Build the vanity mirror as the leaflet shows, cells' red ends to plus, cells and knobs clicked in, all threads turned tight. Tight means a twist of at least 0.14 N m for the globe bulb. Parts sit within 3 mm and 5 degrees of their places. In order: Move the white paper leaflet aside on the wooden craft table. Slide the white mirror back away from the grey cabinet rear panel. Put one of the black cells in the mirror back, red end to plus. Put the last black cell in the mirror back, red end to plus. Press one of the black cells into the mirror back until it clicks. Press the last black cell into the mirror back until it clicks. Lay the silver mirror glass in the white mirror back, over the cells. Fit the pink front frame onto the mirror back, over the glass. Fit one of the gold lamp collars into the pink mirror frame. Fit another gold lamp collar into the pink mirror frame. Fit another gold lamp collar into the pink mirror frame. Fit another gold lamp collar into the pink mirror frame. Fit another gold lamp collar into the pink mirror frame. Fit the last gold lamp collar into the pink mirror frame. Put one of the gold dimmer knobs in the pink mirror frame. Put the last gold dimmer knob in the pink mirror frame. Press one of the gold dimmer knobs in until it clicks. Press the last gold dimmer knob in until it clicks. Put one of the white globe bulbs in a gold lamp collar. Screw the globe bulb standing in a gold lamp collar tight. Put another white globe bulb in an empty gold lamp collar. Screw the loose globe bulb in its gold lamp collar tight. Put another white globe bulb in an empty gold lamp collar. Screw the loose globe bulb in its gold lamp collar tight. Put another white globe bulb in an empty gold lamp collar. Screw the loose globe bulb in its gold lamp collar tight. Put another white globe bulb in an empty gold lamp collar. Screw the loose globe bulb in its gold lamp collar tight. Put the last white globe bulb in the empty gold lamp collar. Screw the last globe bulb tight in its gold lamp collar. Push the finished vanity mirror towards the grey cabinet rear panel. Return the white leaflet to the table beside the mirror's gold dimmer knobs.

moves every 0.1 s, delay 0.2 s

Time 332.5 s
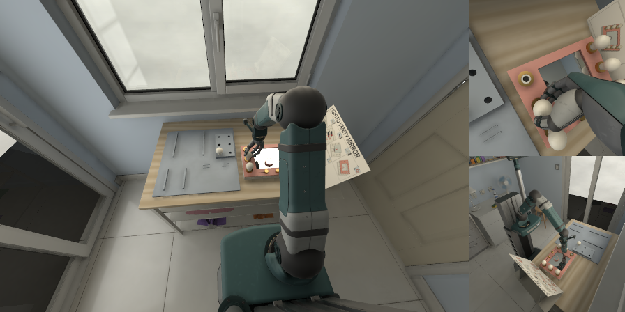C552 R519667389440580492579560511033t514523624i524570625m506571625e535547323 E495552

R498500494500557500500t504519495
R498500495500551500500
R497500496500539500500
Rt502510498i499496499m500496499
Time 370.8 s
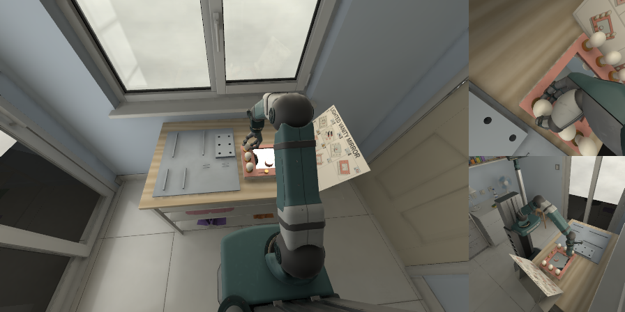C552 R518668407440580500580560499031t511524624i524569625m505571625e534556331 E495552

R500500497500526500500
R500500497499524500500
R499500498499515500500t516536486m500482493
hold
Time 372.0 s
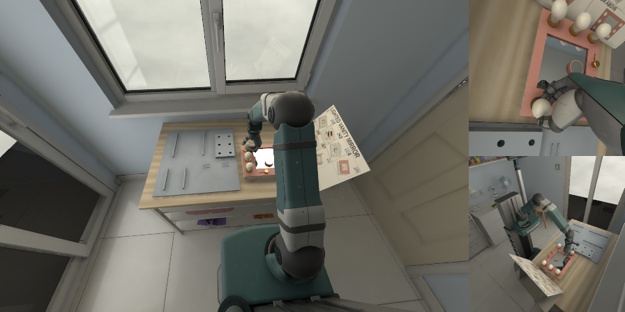C552 R518668406446580526572560464031t508524623i526570625m505569625e532554330 E495552

R511479494503495500500t501498500i500502500m500503500
R514478492505487500500t502490500i500509500m500509500
R513484492508477499500t504479501i499522501m501521501
R511493494511469498500t505470500i499527501m501531500
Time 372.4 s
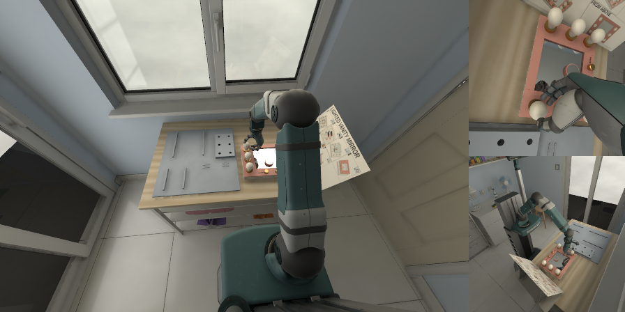C552 R521661404445579526573561469036t508521623i525572625m505573625e535549324 E495552

R509497495512465496500t504475499i498521500m501525500
R508497494512465494500t503485498i499513498
R508497493513465492500t502495499
R509498493513466491500i500503499
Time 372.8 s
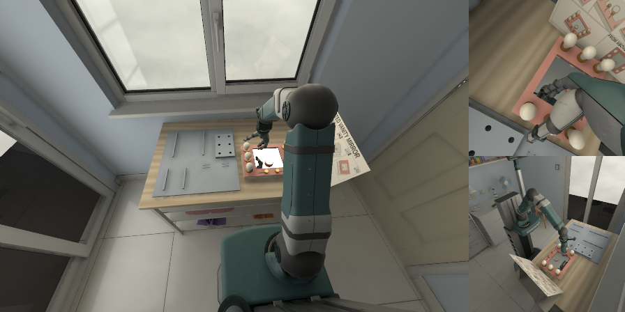C552 R525658401439579512579559514096t514490624i524602626m506604626e538544318 E495552

R511499491512466489500
R514500488511468487500
R518502483510471486500
R521504479510473486500
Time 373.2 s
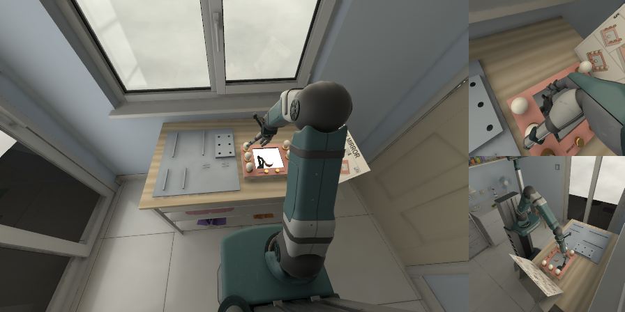C552 R530657397449586498567541561096t515488623i524606624m506606625e540540313 E495552

R523505478509475485500
R523505477508477484500
R524506477507478484500
R523507476507480483500
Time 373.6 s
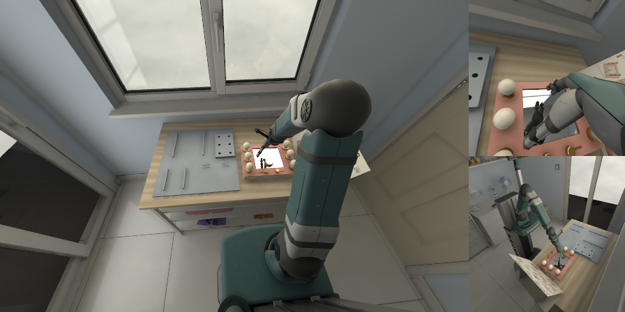C552 R541660387473596495541516590096t515488623i524606624m506606625e543536307 E495552

R521508478507482484500
R518511480508485485500
R512515484508491490500
R506517488508497495500
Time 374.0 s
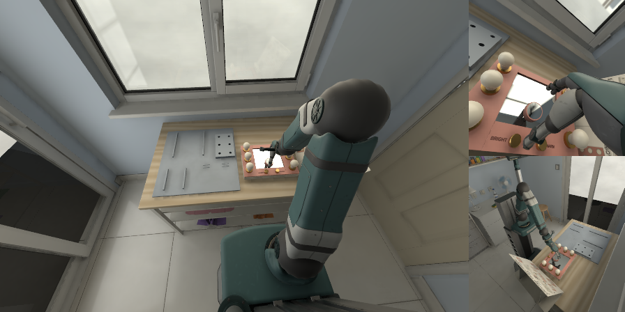C552 R550663379494600501520500598096t515488623i524606624m506606625e545535304 E495552

R502518491508499498500
R501518493508500498500
R501516495507500499500
R500514496507500499500
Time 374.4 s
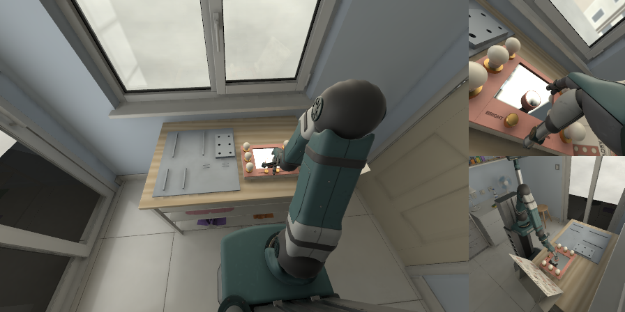C552 R552670375502599513514487598096t515488623i524606624m506606625e547539311 E495552

R500512497507500499500
R500511498506500499500
R500507499
R500503499501500500500
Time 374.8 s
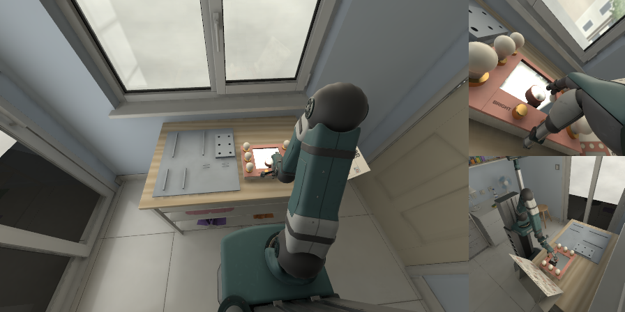C552 R552675374504597523514476596096t515488623i524606624m506606625e548545319 E495552

hold
R500500500
R500500501
R499500504
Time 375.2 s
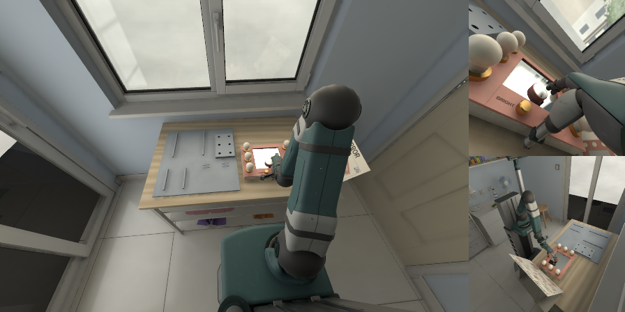C552 R552677373504597525514475596096t515488623i524606624m506606625e548546320 E495552

R499500508501500501500
R499500511
R499501514
R498500519500499500500
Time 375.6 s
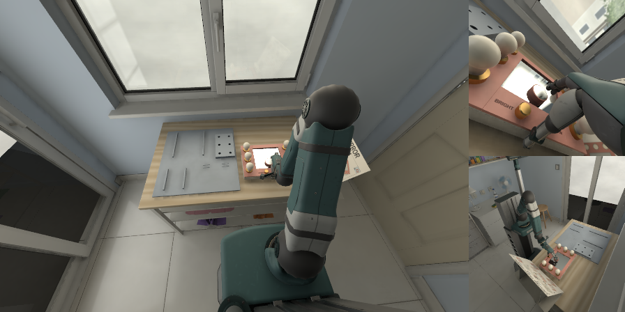C552 R552677376503597526514474596096t515487623i524606624m506606625e548546321 E495552

R498500525t501506502
R498499529501499500500t503512505
R499499533502499500500t505519508
R500500534502499499500t506522509
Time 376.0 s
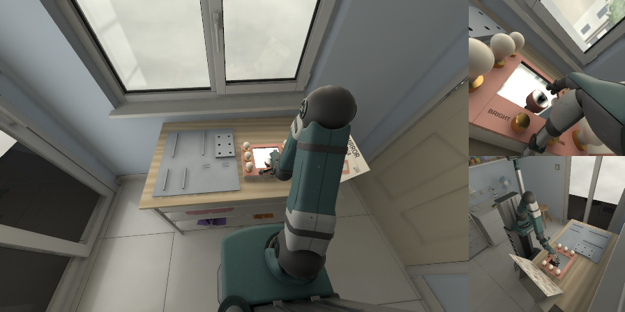C552 R551677383503597524513476596096t511473616i524606624m506606625e547547323 E495552

R500499531501499500500t506525510
R500500534502499500500t507532512
R500501534t507535512
R499500531502499500500t506533509
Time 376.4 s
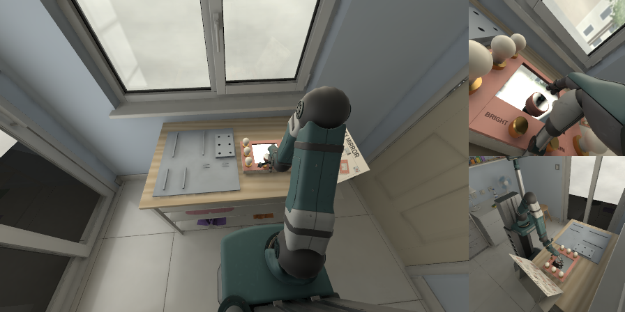C552 R550676394502597524511476596096t513474617i524606624m506606625e546550326 E495552

R499500534t507537511
R500501535t507538510
R500500532503500500500t506535508
R500500532503499500500
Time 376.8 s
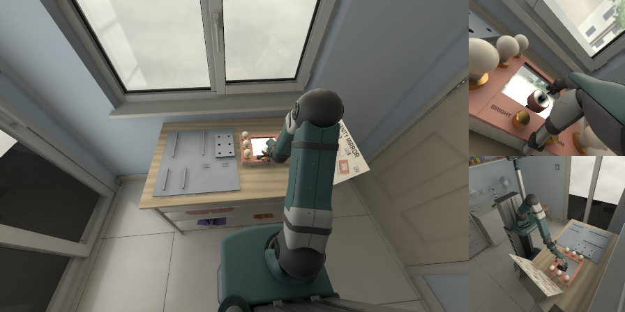C552 R549677404502597524509476597096t515483621i524606624m506606625e546553329 E495552

R499501531t504523504
R499500529t502515502
R500500526t502512501
R501500518t501510501
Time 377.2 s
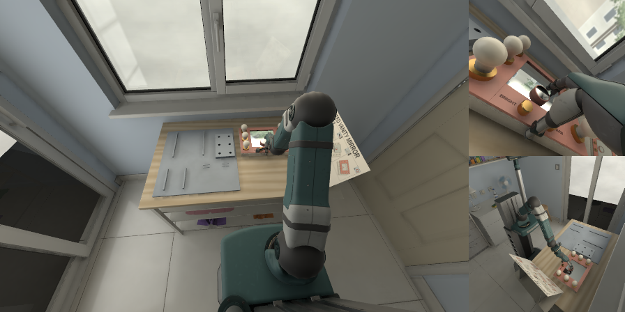C552 R548677416502597524508476597093t518498626i524606624m506606625e545557332 E495552

Rt501509501
Rt500508501
Rt499506501
Rt499504501
